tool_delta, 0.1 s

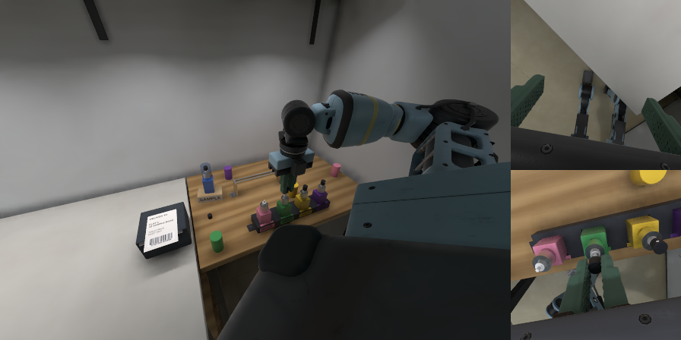R 94 331 387, -1 100 1, 92 0 40, 14. L -330 188 -35, 0 100 0, 54 0 84, 110. Head -57 34. Camera 460, 0 57 82, 100 0 0

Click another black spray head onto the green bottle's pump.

R500500508500500500486 L500500500500500500500 E500500
